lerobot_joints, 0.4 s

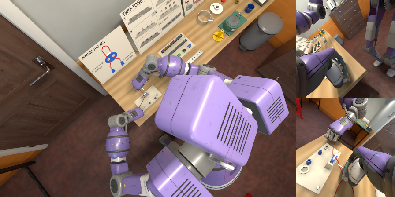R joints 55 19 -43 86 -116 75 128, 456 -2 44, 0 0 -100, 1 100 0, 0, tips 17 38 107, 19 51 108, 6 45 64, -10 42 57. L joints 36 44 -39 105 77 -72 -70, 335 131 5, 0 -1 -100, 21 98 -1, 0, tips 18 -38 107, 20 -51 108, 6 -44 67, -10 -41 60. Torso joints 469. Base. Camera 229 145 1038, 14 -13 -98, -68 -73 0
{"right_j1.pos": 54.7, "right_j2.pos": 19.0, "right_j3.pos": -43.2, "right_j4.pos": 85.9, "right_j5.pos": -116.0, "right_j6.pos": 75.3, "right_j7.pos": 128.2, "right_grip.pos": 0, "right_thumb_x.pos": 17.4, "right_thumb_y.pos": 38.5, "right_thumb_z.pos": 106.8, "right_index_x.pos": 19.1, "right_index_y.pos": 51.2, "right_index_z.pos": 107.9, "right_middle_x.pos": 6.5, "right_middle_y.pos": 44.6, "right_middle_z.pos": 63.9, "right_ring_x.pos": -9.9, "right_ring_y.pos": 42.1, "right_ring_z.pos": 56.7, "left_j1.pos": 35.9, "left_j2.pos": 43.6, "left_j3.pos": -39.4, "left_j4.pos": 105.1, "left_j5.pos": 77.2, "left_j6.pos": -72.4, "left_j7.pos": -69.9, "left_grip.pos": 0, "left_thumb_x.pos": 17.6, "left_thumb_y.pos": -37.8, "left_thumb_z.pos": 106.8, "left_index_x.pos": 19.8, "left_index_y.pos": -51.5, "left_index_z.pos": 108.2, "left_middle_x.pos": 6.3, "left_middle_y.pos": -43.5, "left_middle_z.pos": 66.8, "left_ring_x.pos": -9.9, "left_ring_y.pos": -41.4, "left_ring_z.pos": 59.6, "t1.pos": 469.4, "forward.pos": 0.0, "left.pos": 0.0, "turn_left.pos": 0.0}

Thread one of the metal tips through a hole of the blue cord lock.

{"right_j1.pos": 53.8, "right_j2.pos": 19.3, "right_j3.pos": -43.5, "right_j4.pos": 87.4, "right_j5.pos": -116.6, "right_j6.pos": 75.1, "right_j7.pos": 129.2, "right_grip.pos": 0, "right_thumb_x.pos": 17.7, "right_thumb_y.pos": 43.7, "right_thumb_z.pos": 104.1, "right_index_x.pos": 19.8, "right_index_y.pos": 46.6, "right_index_z.pos": 105.2, "right_middle_x.pos": 6.5, "right_middle_y.pos": 44.6, "right_middle_z.pos": 63.8, "right_ring_x.pos": -9.9, "right_ring_y.pos": 41.7, "right_ring_z.pos": 56.9, "left_j1.pos": 35.6, "left_j2.pos": 43.5, "left_j3.pos": -39.6, "left_j4.pos": 103.7, "left_j5.pos": 77.1, "left_j6.pos": -71.8, "left_j7.pos": -71.3, "left_grip.pos": 0, "left_thumb_x.pos": 17.5, "left_thumb_y.pos": -36.7, "left_thumb_z.pos": 106.7, "left_index_x.pos": 19.7, "left_index_y.pos": -52.5, "left_index_z.pos": 108.2, "left_middle_x.pos": 6.3, "left_middle_y.pos": -43.5, "left_middle_z.pos": 67.3, "left_ring_x.pos": -9.9, "left_ring_y.pos": -41.4, "left_ring_z.pos": 60.2, "t1.pos": 469.4, "forward.pos": 0.0, "left.pos": 0.0, "turn_left.pos": 0.0}
